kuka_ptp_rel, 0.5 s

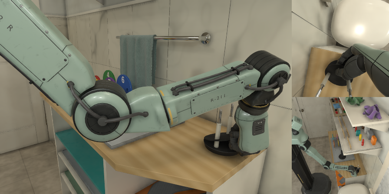R joints 18 33 75 20 -99 90, 725 -74 55, 29 78 -55, -1 -58 -82, 1, tips 20 46 148, 30 67 150, 7 65 149, -14 52 67. Torso joints 579. Base. Camera 225 -427 345, 45 84 -29, 88 -47 1

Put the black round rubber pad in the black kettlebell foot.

PTP_REL {A1 -4.95, A2 0.93, A3 1.31, A4 -13.71, A5 -2.24, A6 3.10}
GRIP(27.7)
SET_thumb({thumb_x 0.2, thumb_y -14.2, thumb_z 0.2})
SET_index({index_x 0.1, index_y 15.2, index_z -0.4})
SET_middle({middle_x 0.1, middle_y 14.7, middle_z -0.1})
SET_ring({ring_x 0.0, ring_y -0.5, ring_z 5.9})
